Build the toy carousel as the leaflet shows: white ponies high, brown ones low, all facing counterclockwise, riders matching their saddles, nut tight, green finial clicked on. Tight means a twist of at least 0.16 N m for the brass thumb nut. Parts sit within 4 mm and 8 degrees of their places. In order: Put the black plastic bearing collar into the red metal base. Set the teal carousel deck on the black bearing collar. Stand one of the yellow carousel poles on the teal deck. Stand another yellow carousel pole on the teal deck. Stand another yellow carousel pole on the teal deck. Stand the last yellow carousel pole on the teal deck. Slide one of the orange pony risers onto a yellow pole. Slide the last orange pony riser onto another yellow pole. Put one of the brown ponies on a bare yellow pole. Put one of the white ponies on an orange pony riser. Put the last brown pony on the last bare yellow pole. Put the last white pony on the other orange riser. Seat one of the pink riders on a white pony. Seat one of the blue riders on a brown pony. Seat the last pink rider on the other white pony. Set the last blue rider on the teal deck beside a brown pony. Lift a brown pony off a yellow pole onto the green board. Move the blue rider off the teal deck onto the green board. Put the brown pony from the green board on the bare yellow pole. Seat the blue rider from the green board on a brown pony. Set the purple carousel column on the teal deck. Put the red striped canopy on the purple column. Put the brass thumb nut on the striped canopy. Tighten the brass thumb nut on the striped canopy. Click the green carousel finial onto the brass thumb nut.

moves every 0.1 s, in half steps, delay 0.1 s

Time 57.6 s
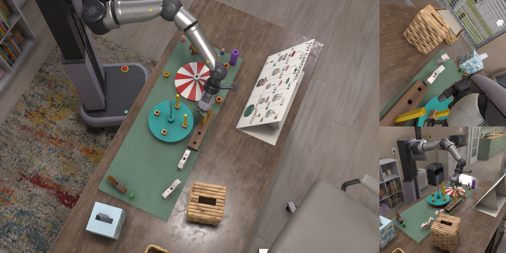C569 R530874409499600501455500411019t512517604i513562605m505536562r492534556e492802481

hold
R498502502500498498500
hold
hold
hold
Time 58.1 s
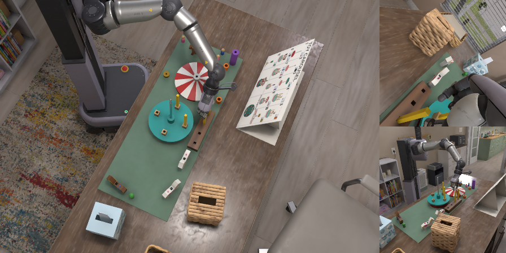C569 R530876408500600500459500409019t512517604i513562605m505536562r492534556e492803482

R498512500t500504500i500495500
R498522500t500505500
R498532500i500495500
R500532502t500504500i500494500
R500528502t500503500i500494500
R500520502t500503500i500494500
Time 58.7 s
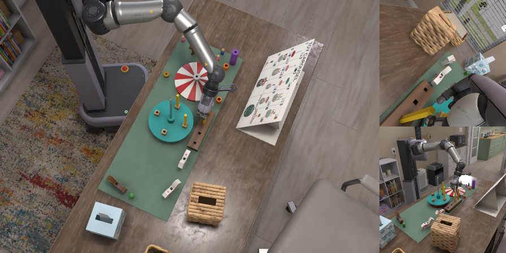C569 R530879408500600500459500409012t512522604i513556606m505536562r492534556e493805481

R498512502t500504500i500494500
Ri501494500
Rt500504500i501494500
Rt500504500i501494499
Rt500501500i500496499
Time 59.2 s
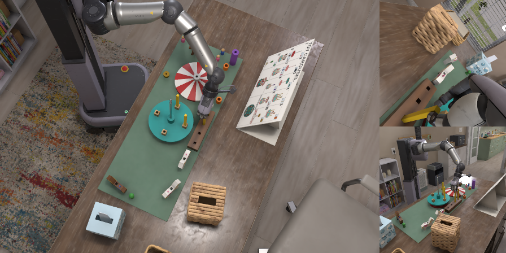C569 R530882408501600500459500409003t513526604i513547606m505537562r492534556e493807481

Rt501505499i501494498m500500499r500500499
Rt501509497i501491496m500500497r500500497
Rt501512496i502489495
R498496502t501510497i502490496m500500497
R498474502t501508497i501492497m500500497r500500498
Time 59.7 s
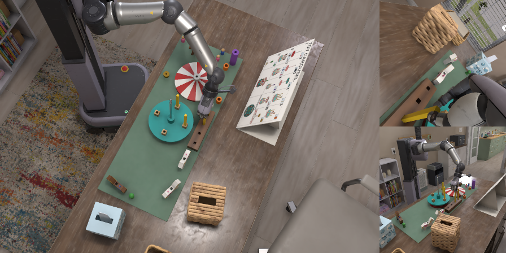C569 R530882408500600500459500409001t513527604i514545605m505537560r492534553e493807481

R498448500500502500500t501507498i501493498r500500498
R494426492500508500500t501506498i501494498m500500497r500500498
R487418479500518500500t501505499r500500498
R475426454500536502500i501494498m500500498r500501498
R466440434500554502500i501495498
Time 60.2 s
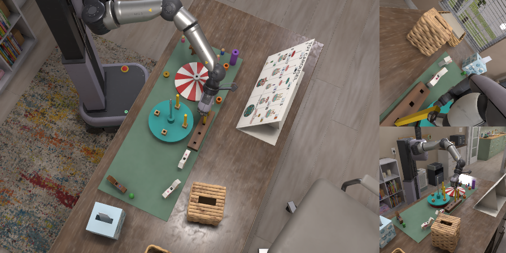C569 R530873407501600500456500410001t513527604i514546605m505537556r492534550e492801481

R457456415500568500500t501505499
R451468409498574500500
R441474410498576500500m500500501
R431476420498576500500
R417474441500576500500i500496499r500500501
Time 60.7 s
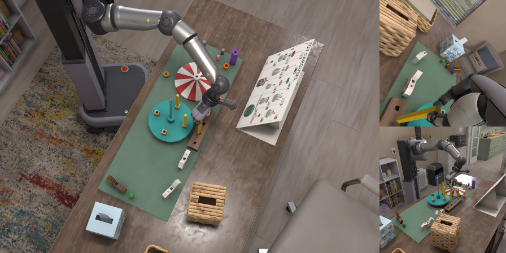C569 R522863392500600500423500436002t513527604i514546605m505537555r492535549e491803463

R406474464500576500500
R400474494500576500500
R399476520500576500500
R402480538500576500500e499460516
R407486549500576502500
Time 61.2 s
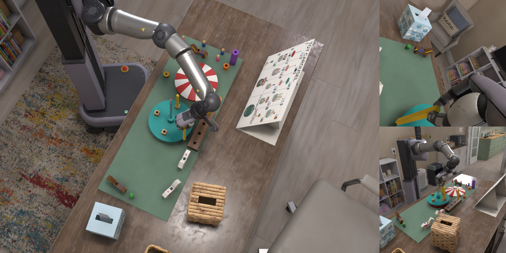C569 R505858385500600500401500483002t513527604i514546606m505537556r492535550e487802452

R413496549500576502500
R425508546500572500500
R442528535500558500500
R461540524500540500500
R477536515
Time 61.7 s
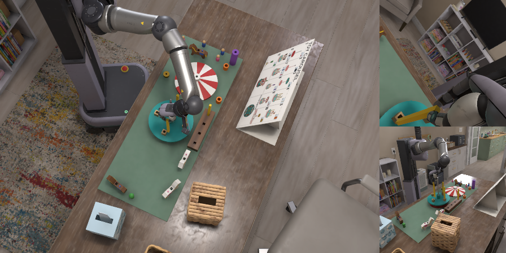C569 R489858393500600499405500532002t513527604i514546606m505537556r492535550e487797455

R490524507500510500500
hold
R498504502500502500500
hold
hold
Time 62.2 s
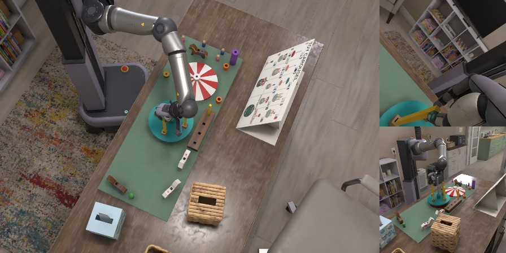C569 R486862395500600499409500541002t513527604i514546606m505537556r492535550e487798455

R498508504502502502500
R496514506502506502500
R494516506
R496514504
hold
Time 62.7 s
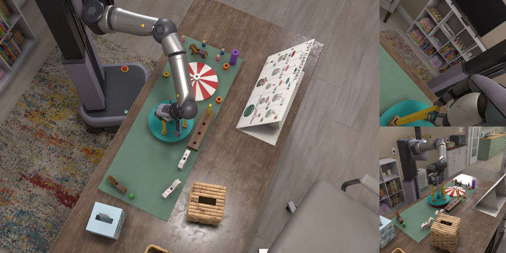C569 R486864395499600500410499543002t513527604i514546606m505537556r492535550e487799454

hold
hold
R498502502
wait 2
R498502502
R498504502
R500506502
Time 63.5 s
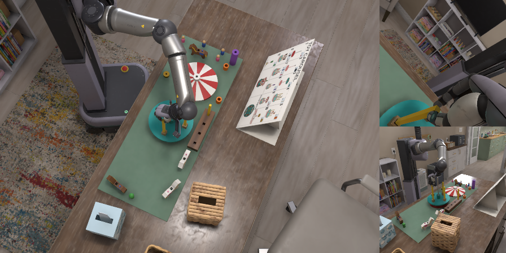C569 R486865395499600501410499543002t513527604i514546606m505537556r492535550e487800454

R500510502
R500514502
R498516502
R498518502
R498516502
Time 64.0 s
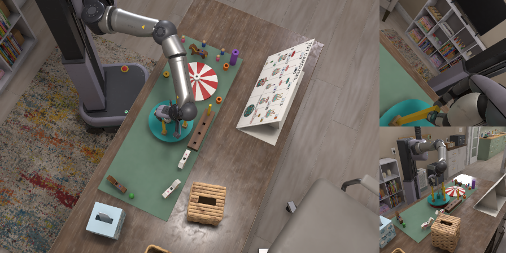C569 R486867395499600501410499543002t513527604i514546606m505537556r492535550e488801454

R498516502
R500516502
R500518502
R500518502
R498516502
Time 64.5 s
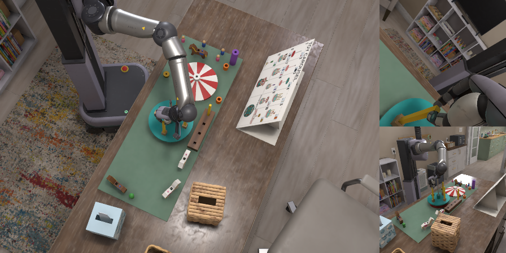C569 R486870395499600501410499543002t513527604i514546606m505537556r492535550e488802453

hold
hold
hold
hold
hold
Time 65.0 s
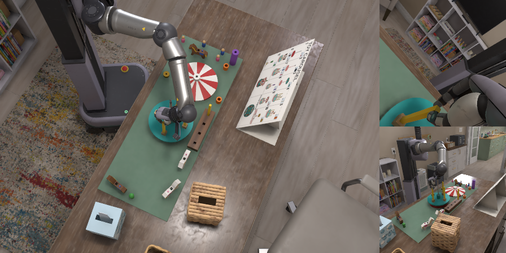C569 R486872395499600501410499543002t513527604i514546606m505537556r492535550e488803453

R500500500t500502499i501498499
Rt500499500i500499500
R500498502t500498500i500502500
R500492502t500497500i499503500
R500476502t500496500i499504500
R500454502500494500500t500493500i499511500m500500502r500500501
R506430506504478498500t500491500i499513500m500499503r500499503
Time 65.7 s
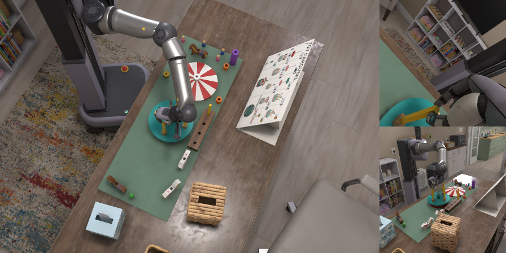C569 R486870395499600501410499543006t513524604i513549606m505537556r492535550e488803453

R515414511506460498500t500495500m500499503r500499504
R535406520508444496500m500499503r500499504
R556406529510432499500m500500502
R580420541512428499500m500500502
R595438550512424501500r500500501
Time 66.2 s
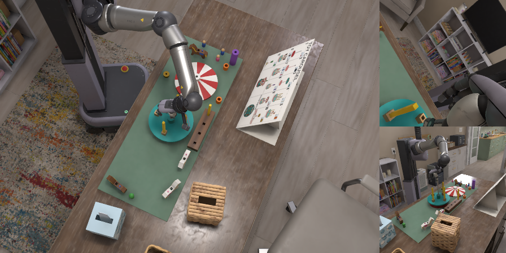C569 R491855397500600504402499519019t513517604i512562606m505536560r492534555e487793460

R609460555512424501500m500501501
R615478557512424501500m500501501
R617494559514424503500
R617508559514424503500
R613528557512424505500
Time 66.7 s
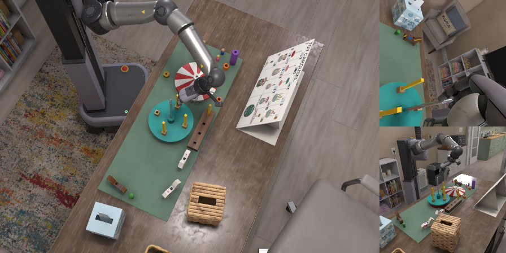C569 R511846407495599512405499468020t513517604i512562606m505536562r492534556e489791469

R609546555512424505500
R593570550510424507500
R578588541510426507500
R556602531508430508500
R537604520508436506500
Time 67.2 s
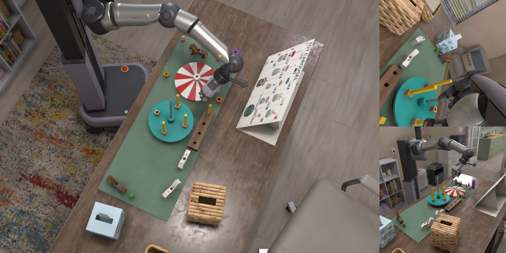C569 R531855417483598514433499425020t513517604i512562606m505537562r492534556e492800472

R519602513504454504500
R508592506
R502566504500488500500
R500538502
hold
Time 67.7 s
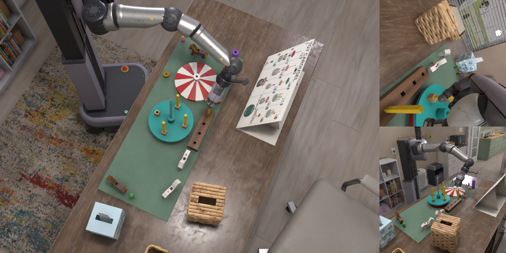C569 R536874420476597511458500409020t513517604i512562606m505537562r492534556e493810474

hold
hold
hold
R498510502t500505500i500493500
R496522502
R496530502i500493500
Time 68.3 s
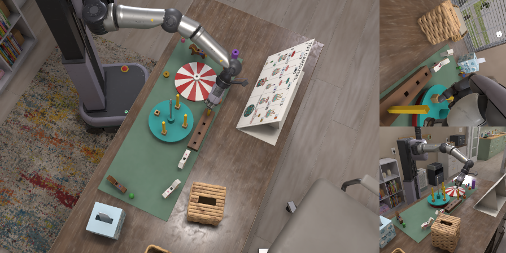C569 R536876420476597511459500409016t513519604i512559606m505537562r492534556e493811474

R496532500t500504500i501493499
R498526500t500504500i501493500
R498520502t500504500i501494500
Rt500504500i501495500
Rt500504500i501494500
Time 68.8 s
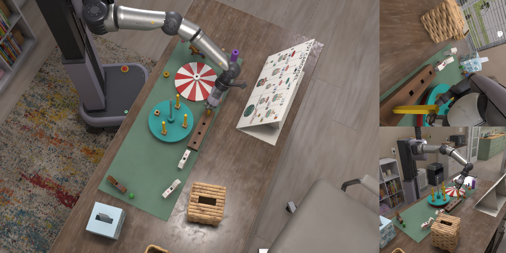C569 R536882420476597511459500409005t513525604i513549606m505537562r492534556e493814473

Rt500504500i501494500
Rt500501500i500496499
Rt500505498i500494497r500500499
Rt501510497i501492496m500500497r500500497
Rt502515495i502492496
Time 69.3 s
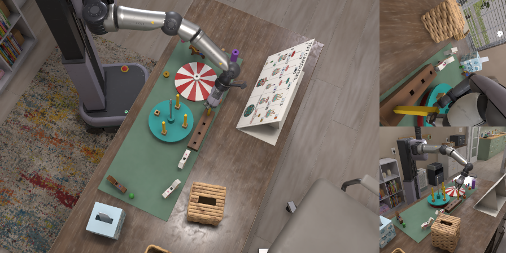C569 R536882420476597511459500409002t512525605i514544606m505537562r492534555e493814473

Ri502493496
R498496500t501512497i501494497m500500497r500500498
R498480502t501510498i500494497r500500498e502486508
R500460502t501507498i500493497m500500497r500500498e499474514
R500438502t501506498i501493497m500500497r500500498
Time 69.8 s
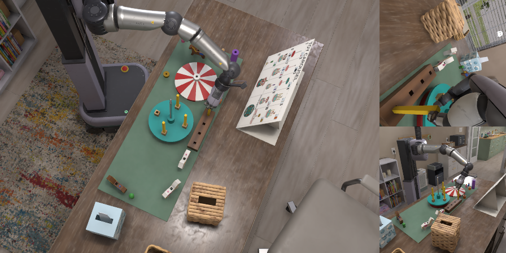C569 R536881420476597511459500409001t512528604i514546606m505537557r492534551e493814473

R498422502i501494497r500500498
R498420502t501505498i501495498r500501498
R498426502t501505499
R498448502
Rm500500501r500501501
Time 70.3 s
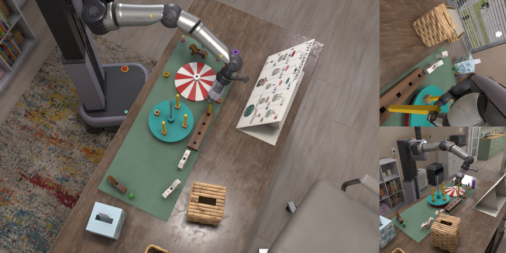C569 R536867420477597511459500409002t513527604i514546605m505537555r492535549e493806476

Rr500500501
hold
Ri501495499
hold
B501501500
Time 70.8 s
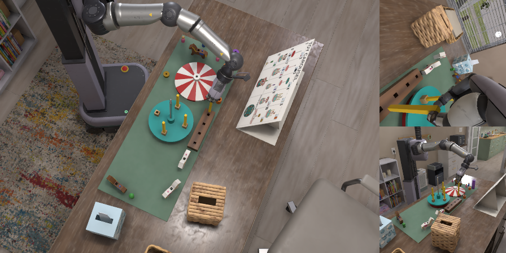C569 R536864420476597511459500409002t513527604i514546606m505537556r492535550e493804476

B505508500
B511520500
B516529500
B516528500
B510518500
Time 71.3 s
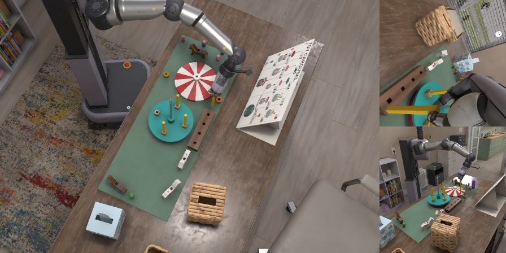C569 R540864428477597511459500409002t513527604i514546606m505537556r492535550e496804484

hold
hold
hold
hold
hold
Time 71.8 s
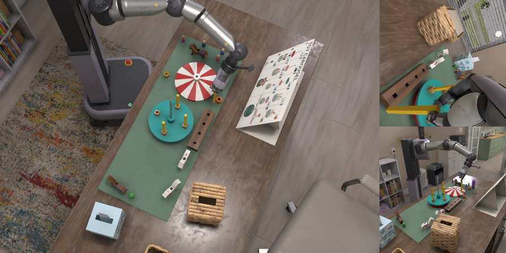C569 R540864430477597511459500409002t513527604i514546606m505537556r492535550e498804488

R500500506500500500500
hold
hold
hold
hold
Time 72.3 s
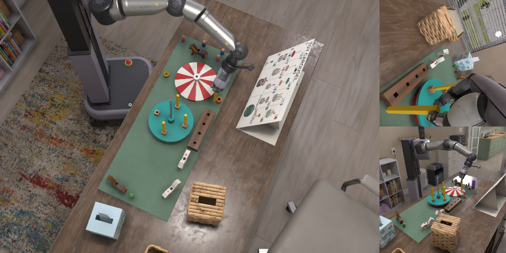C569 R541864431476597511459500409002t513527604i514546606m505537556r492535550e498804488

R498474502
R496444502
R486406499
R472382496
R442374491
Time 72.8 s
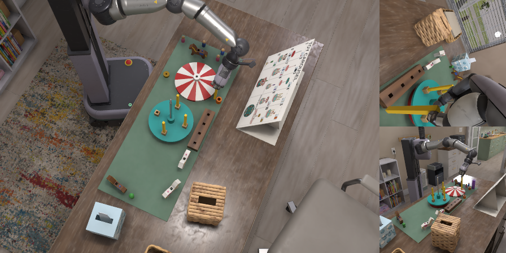C569 R540855431477597511459500409002t513527604i514546606m505537556r492535550e497800489

R413380485
R379402477
R357426472
R342454467
R334476466
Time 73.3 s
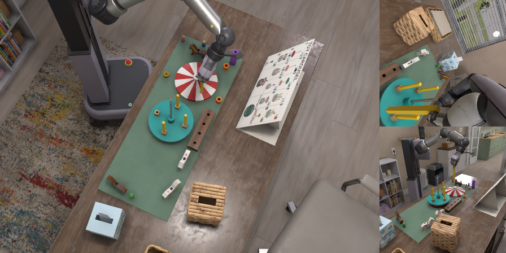C569 R521835427477597511459501409002t513527604i514546606m505537556r492535550e490782497

R332500466
R334520468t502504499i500495498m500500501
R346552469
R363580474
R395608480
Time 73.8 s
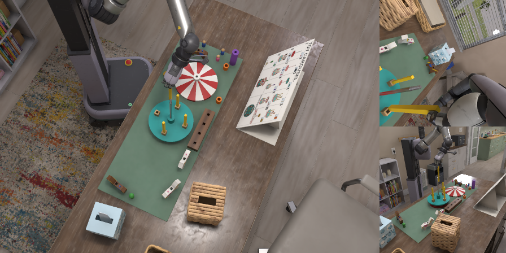C569 R490837420477597511459501409002t514527604i514546606m505537556r492535550e480770502

R429624488
R460622494
R480608499
R492576502
hold
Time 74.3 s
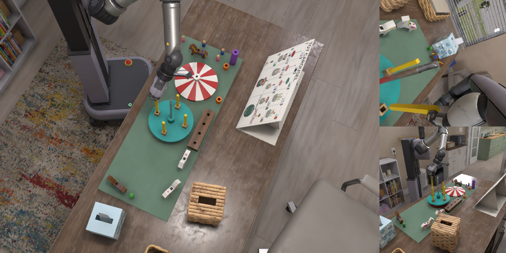C569 R478859417476597511459500409002t514527604i514546605m505537557r492535550e485775496

hold
hold
Rt500505499
hold
R500502502500502500500
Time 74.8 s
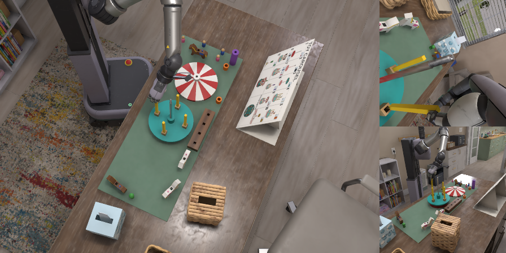C569 R478862417476597511459500409002t514527604i514546605m505537557r492535550e487778495

R498502500502504498500
R498504498506506498500
R496508496508508498500
R496514496510508499500
R496516498
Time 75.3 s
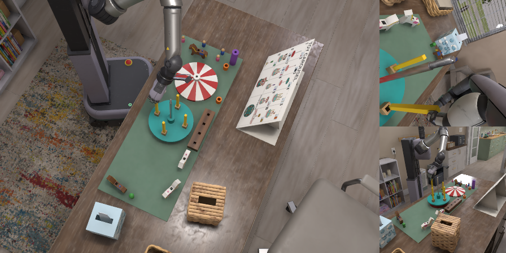C569 R478863417477596514456503410002t514527605i514546605m505537557r492535550e487777493

R498514500
R498510502
Rt499505498
hold
hold
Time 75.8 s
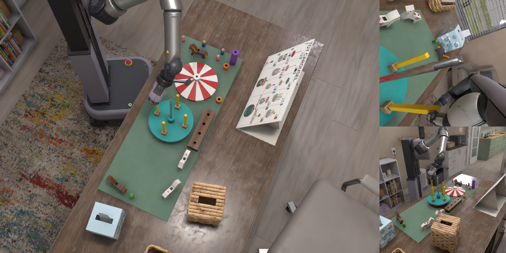C569 R478865417478596517454506411002t513527604i514546606m505537557r492535550e488778490

R500502502
hold
hold
R500500504494500502500
R502500506488498505500
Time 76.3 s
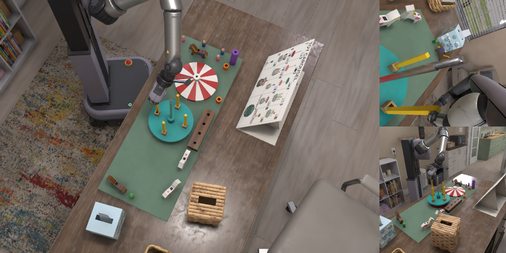C569 R478865417478596517454506411002t512527604i514546606m505537557r492535550e488778490

hold
hold
hold
hold
hold
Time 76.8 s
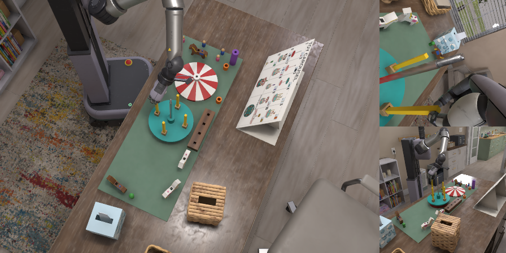C569 R478865417476596512455500411002t512527604i514546606m505537557r492535550e489780494

hold
R498500502498500500500
R498500500496502502500
hold
hold
hold
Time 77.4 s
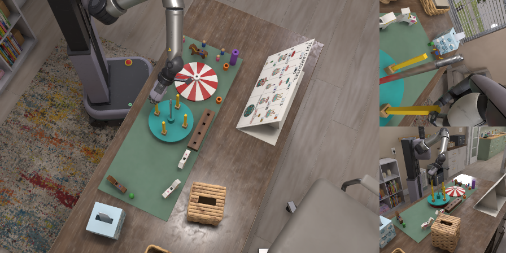C569 R478865417475596511454498411002t512527604i514546606m505537557r492535550e489781494

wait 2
R500504502
R500508502t502504499
R500512502
R498514502
R498516502
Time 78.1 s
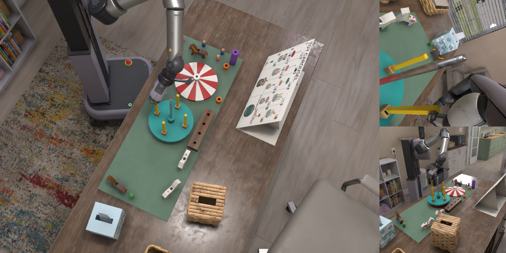C569 R478866417475596511454498411002t513527604i514546605m505537557r492535550e490782494

R498518502
R500518502
R500518502
R500518502
R498518502t500505499
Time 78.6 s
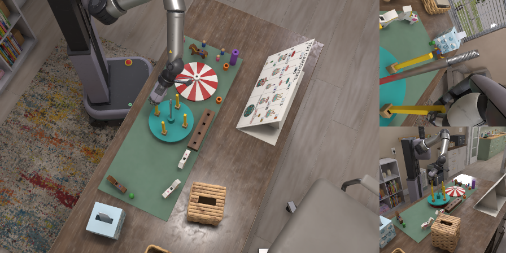C569 R478869417475596511454498411002t514527604i514546605m505537557r492535550e491783494

R498518502
R498516502
hold
R500506502
R500500502
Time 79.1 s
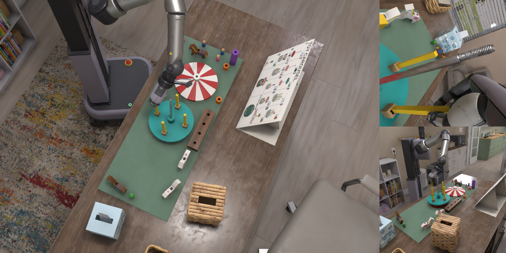C569 R478871417475596511454498411002t513527604i514546605m505537556r492535550e492785493

hold
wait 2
R498502502
hold
hold
R500498502
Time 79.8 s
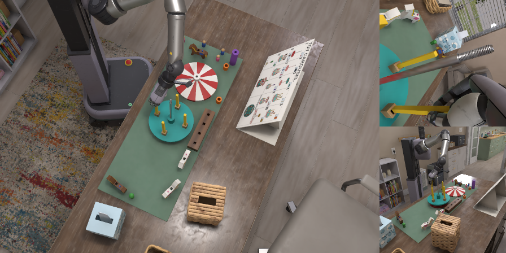C569 R478871417475596511454498411002t513527604i514546605m505537556r492535550e492785493

R500496502
hold
hold
hold
hold
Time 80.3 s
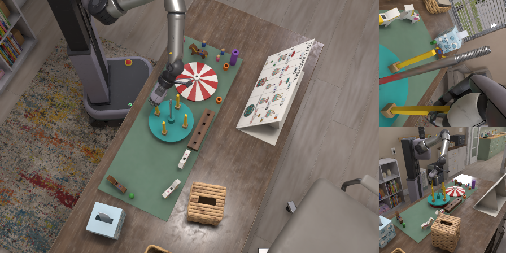C569 R478871417475596511454498411002t513527604i514546605m505537557r492535550e491785493

hold
R498502502500498500500t499505499
R496502502500496500500
hold
hold
hold
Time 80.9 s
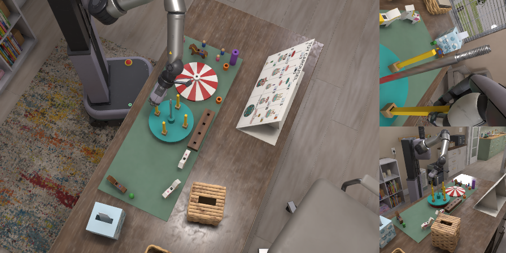C569 R478871417475596510456498410002t512527604i514546605m505537557r492535550e491784493

hold
R498500502498504498500
R498498502496508496500
R498498502496508496500
hold
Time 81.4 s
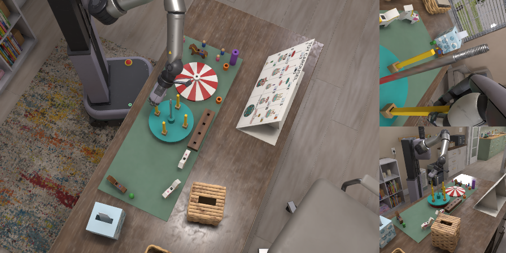C569 R478870417476597510454498411002t512527604i514546605m505537557r492535550e491784493

hold
hold
R500500500500504500500
R500498498502506500500t502505499
hold
hold
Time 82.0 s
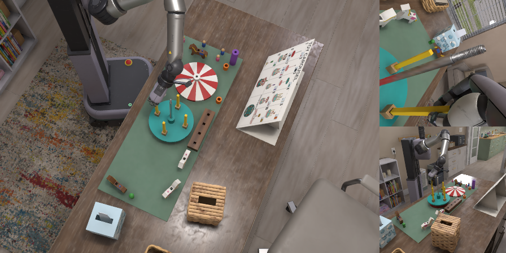C569 R478870417477597510451498413002t512527604i514546605m505537557r492535550e491784493

R498500502500502498500
hold
R500502502
hold
hold
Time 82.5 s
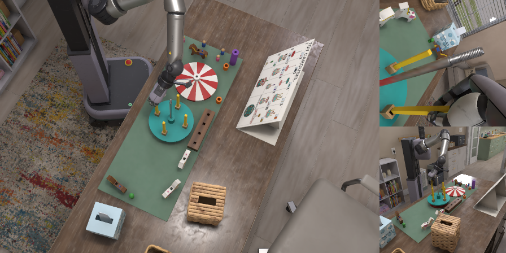C569 R478870416478597511450499414002t513527604i514546605m505537557r492535550e491784492

R500502502502498500500
R500502502504494500500
hold
hold
hold
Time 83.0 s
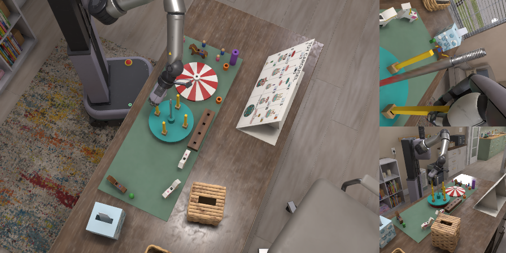C569 R478870416478597512451500413002t513527604i514546605m505537557r492535550e491783492

hold
R498500504
R498498504
hold
hold
hold
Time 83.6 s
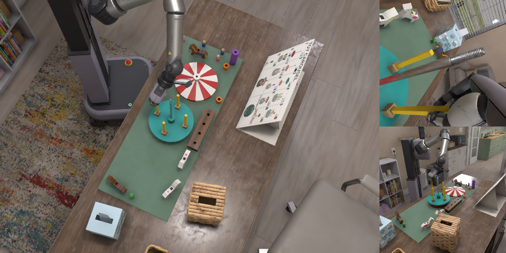C569 R478870417478597512452500412002t513527604i514546605m505537557r492535550e491783492

hold
R498504502
R496506502
R496508502
hold
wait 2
